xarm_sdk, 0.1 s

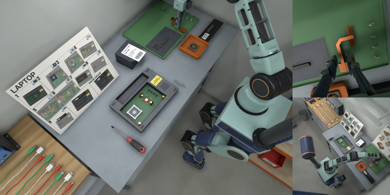R 587 -293 44, -1 0 -100, -1 -100 0, 26. Base. Camera 179 574 884, 27 -36 -89, -79 -61 0
arm.set_servo_cartesian([587.1, -293.1, 43.6, 179.9, 0.3, -0.4])
arm.set_gripper_position(161)
base.move(0.0, 0.0, 0.0)

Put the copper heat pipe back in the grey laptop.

arm.set_servo_cartesian([587.2, -293.1, 35.7, 179.9, 0.3, 0.0])
base.move(0.0, 0.2, 0.0)
